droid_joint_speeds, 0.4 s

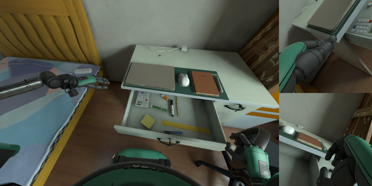R joints 29 101 -113 129 -85 -86 162, 245 -384 798, 71 3 -70, 69 -24 69, 7, tips 18 31 107, 18 63 108, 7 43 74, -10 40 66, -21 39 59. L joints 55 86 -69 117 80 -29 -4, 465 285 819, 8 -5 -100, -82 57 -10, 27, tips 69 -87 87, 32 -125 114, 6 -134 119, -20 -126 113, -44 -106 98. Torso joints 222. Base. Head 4 46. Camera 144 6 1262, 58 5 -81, 7 -100 -1

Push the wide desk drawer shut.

[-0.26, -0.86, -0.24, -0.59, -0.18, -0.91, -0.18, 0.93, 0.000, 0.000, 0.000, 0.000, 0.000, 0.000, 0.000, 0.000, 0.000, 0.000, 0.000, 0.000, 0.000, 0.000, 0.000, 0.00, 0.00, 0.00, 0.00, 0.00, 0.00, 0.00, 0.72, 0.000, 0.000, 0.000, 0.000, 0.000, 0.000, 0.000, 0.000, 0.000, 0.000, 0.000, 0.000, 0.000, 0.000, 0.000, 0.000, 0.000, 0.000, 0.000, 0.00, 0.00]
